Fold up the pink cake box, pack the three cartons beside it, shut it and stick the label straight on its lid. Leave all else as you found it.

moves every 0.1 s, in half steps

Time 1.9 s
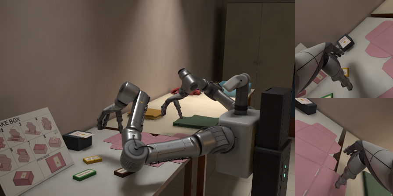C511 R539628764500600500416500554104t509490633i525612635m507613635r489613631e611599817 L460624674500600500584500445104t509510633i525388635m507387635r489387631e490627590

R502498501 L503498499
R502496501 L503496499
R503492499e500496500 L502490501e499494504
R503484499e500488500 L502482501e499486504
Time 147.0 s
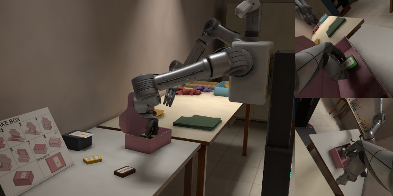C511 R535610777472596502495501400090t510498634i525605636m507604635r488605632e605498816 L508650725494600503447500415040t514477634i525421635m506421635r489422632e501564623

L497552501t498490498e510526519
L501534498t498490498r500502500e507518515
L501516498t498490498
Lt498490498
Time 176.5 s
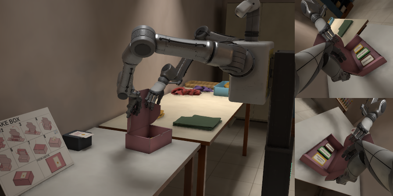C511 R512613755478597509448497414065t510501633i524584636m506580636r490588631e591511813 L483613708482597515447503415044t514480634i525421635m507419635r489420631e498514614

R501502496500510500500i500494500m500496500r499488500 L507502503498490499500t504462489i499518495m500509497
R500502496500510500500i500494500m500496500r499489500 L507500503498490499500t504462486i499519495m499510497
R500502496501510498500t501511501i500495499m500498499r499496500 L505498504500492500500t502474490i499513497m500509499
R500502494501510498500t502528499i499488497m500495498r500496500 L505498504500492500500t500488496i499507499m500507500r500504500
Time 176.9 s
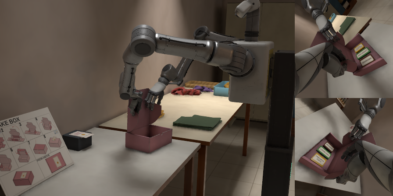C511 R512614754480597511443498418056t511504634i524576635m506575635r489578631e590511812 L484614709481597513453503412000t519450627i524436632m506431632r489424631e498513615

R502502494500510500500t503543495i499481494m500491497r500496500 L506500502500492500500t498494498i499506498m500503500r500506500
R502500494500508500500t503541492i499483494m500491497 L506498502500492500500t499490497i499510498m500505500r500507500
R502498494498508499500t502534489i499485495m500488497r500498500 L506496502500492500500t500487495i499511497m500505499r500508500
R500498494497508501500t501524490i498485496m499484497r500495500 L506498502500494500500t501483493i499512496m500505499
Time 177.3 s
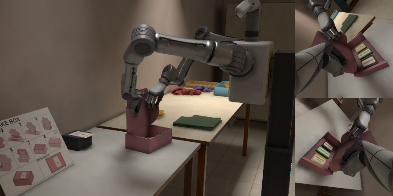C511 R512614754481598512437497422001t518543629i523557630m506562631r489574631e590512813 L484614709481598511459503409000t519452629i523438633m506436632r489433631e498513615

R500498496499508502500t500516493i498486497m499486498r500492500 L504500501502494501500t501481491i499513495
R500498496499506502500t500518492i498483495m500489499r500490500 L504500501503494499500t501480489i499514494m500503499
R500498496499506502500t501523489i499483494m500489498r500489500 L504500501503492499500t501480489m500504499
R501498496497506501500t502527487i498482493m500489497r500489500 L504500501500492500500t501479488i498516493
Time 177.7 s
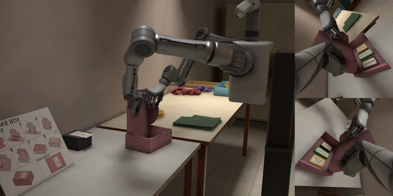C511 R512614753481597512434496425000t517539631i524552632m506554633r489561632e590514813 L485614710481597512464504407000t519450629i524437633m507436633r489435631e498514613

R501498496497508501500t503530485i496482493m499489497r500489500 L502500501500492500500t502476487i498519492m499508498r500503500
R500500496500508500500t503531485i496481493m499488496 L503500503500492500500t502476487i498520492m499509498r500504500
R500500496500508500500t503531485r500493497 L503500503500492500500t502475486r500507498
R498502495500510500500t504533484i496482491m498489495r500492496 L503500503500492500500t503473485i497520491m500509497
